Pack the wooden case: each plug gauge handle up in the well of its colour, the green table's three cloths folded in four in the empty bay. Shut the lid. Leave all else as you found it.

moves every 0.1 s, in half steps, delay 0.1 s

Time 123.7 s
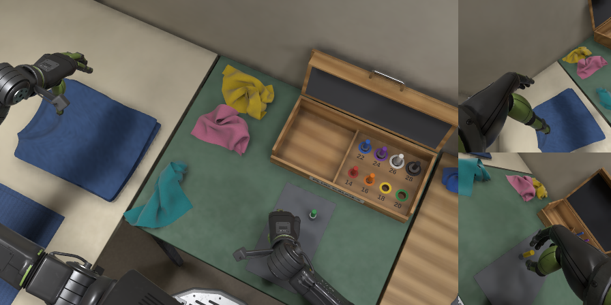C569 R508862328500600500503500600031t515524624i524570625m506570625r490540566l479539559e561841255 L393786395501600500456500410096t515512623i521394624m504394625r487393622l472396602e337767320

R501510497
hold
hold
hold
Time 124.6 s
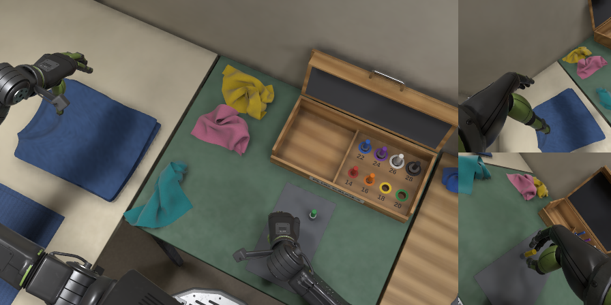C569 R508864328500600500503500600022t515529624i524566625m506565625r490540566l479539559e561841254 L393786395501600500456500410096t515512623i521394624m504394625r487393622l472396602e337767320

Rm500495500
Rt500504500i500496500m500495500
Rt500504500i500496500m500495500
Rt500504500i500496500
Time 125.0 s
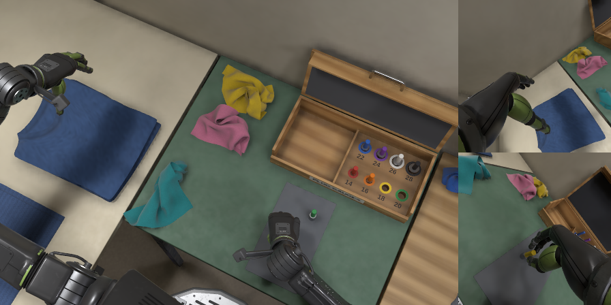C569 R508864328500600500503500600012t515533624i524561625m506559626r490540566l479539559e561841254 L393786395501600500456500410096t515512623i521394624m504394625r487393622l472396602e337767320

Rt500504500i500496500
Rt500504499i499499500m500497499
Rt501513496i498495498m500493497r500501498l500501498
Rt502519492i498492496m500490495r500500497l501500497
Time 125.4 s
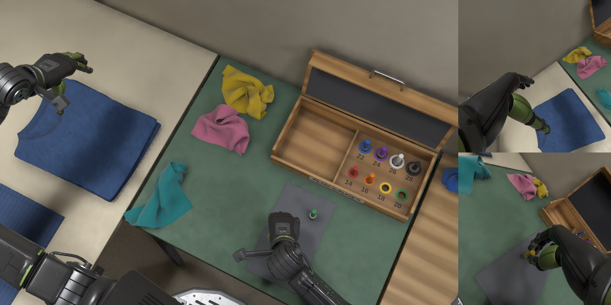C569 R508864328500600500503500600007t515536624i524559625m506556626r490540566l479539559e561841254 L393786395501600500456500410096t515512623i521394624m504394625r487393622l472396602e337767320

Rt502516494i499492497m499492496l501501497
Ri499491497m499491496r500500497l501501497
Rt501513495r500500497
Ri497489496m500496498l500500498
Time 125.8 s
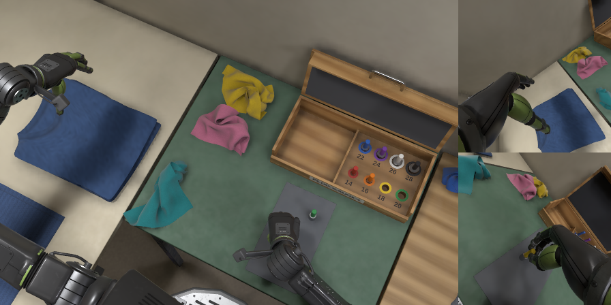C569 R508865328500600500503500600000t516540623i525560625m505551623r490540562l479540556e561841254 L393786395501600500456500410096t515512623i521394624m504394625r487393622l472396602e337767320

Ri497488496m501500500r500500497l500500498
Rt501511496m500501501l500500498
Ri498489496r500501497l500501498
Rt501510497i498491497m500501501l500501498
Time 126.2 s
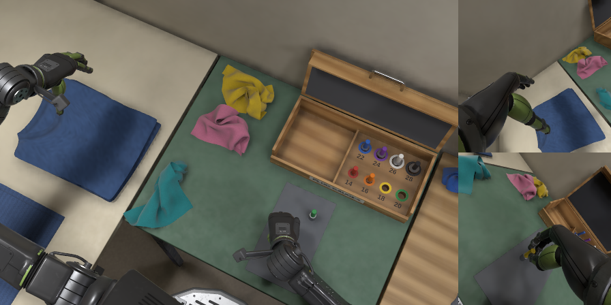C569 R508865328500600500503500600000t515540623i525560626m506550623r490540559l479540553e561841254 L393786395501600500456500410096t515512623i521394624m504394625r487393622l472396602e337767320

Rt501509497r500501498
Rt501508497r500501498
Rt501506498i498492498m501502501l500501499
Rt501505498m501503501r500501499
Ri498493498r499502499
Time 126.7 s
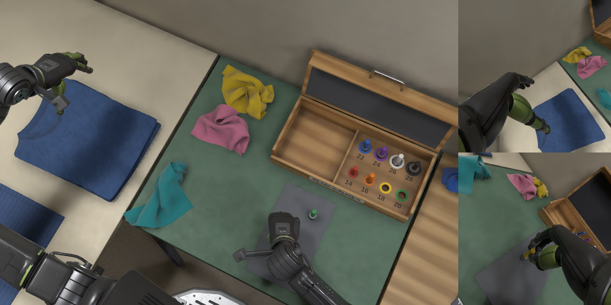C569 R508864328500600500503500600000t515540623i525560626m506551624r490542556l478542551e561841254 L393786395501600500456500410096t515512623i521394624m504394625r487393622l472396602e337767320

Rt500504499m500503502
R502494499t500503499m500504502
R502482499
R502468499t500503499r500500501
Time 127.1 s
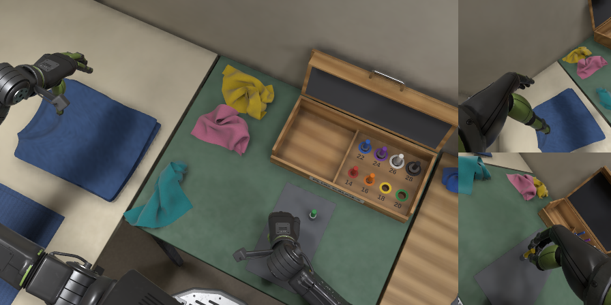C569 R508864328500600500503500600001t515540623i525560626m506551624r490543556l478542551e561841254 L393786395501600500456500410096t515512623i521394624m504394625r487393622l472396602e337767320

R502452499l501499501
R502436499i498494498
R503426501
R513430505500502500500
